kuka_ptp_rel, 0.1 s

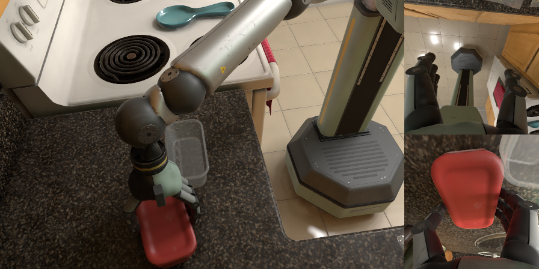R joints -58 129 -9 33 -17 66 9, 546 -798 38, 23 -4 -97, -21 97 -9, 92, tips 0 -57 145, 23 53 147, 0 53 147, -23 53 147. L joints 144 -2 -116 83 -70 57 -97, 483 -52 201, 0 0 -100, 0 -100 0, 126, tips 0 76 145, 23 -74 147, 0 -74 147, -23 -74 147. Torso joints 633. Camera 812 -701 615, -62 0 -78, 11 99 -9

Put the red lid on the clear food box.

R: PTP_REL {A1 0.47, A2 0.56, A3 -0.81, A4 -1.60, A5 0.02, A6 1.60, A7 0.14}
R: GRIP(77.5)
